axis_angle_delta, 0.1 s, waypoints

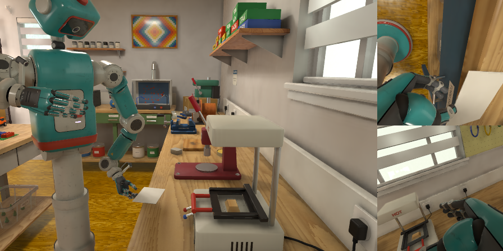R 344 -67 397, -8 95 -31, 99 10 4, 63, tips 10 -8 81, 14 69 82, 3 70 83, -8 70 80, -19 69 68. L 66 218 1, 96 26 -6, 6 1 100, 16, tips 10 -19 82, 15 -45 82, 4 -45 82, -7 -26 43, -14 -26 39. Camera 883 -236 459, -73 65 -20, 67 75 1

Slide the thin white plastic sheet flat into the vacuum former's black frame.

right position: 0.0 0.0 0.0; rotation: -0.12 -0.99 -0.07 0.1
left position: 2.0 0.2 -0.1; rotation: -0.40 0.69 -0.60 0.1; gripper: 1.3; thumb: -0.1 -0.2 -0.1; index: 0.0 0.2 0.0; middle: 0.0 0.1 0.0; ring: 0.0 0.0 0.0; little: 0.1 0.0 0.0
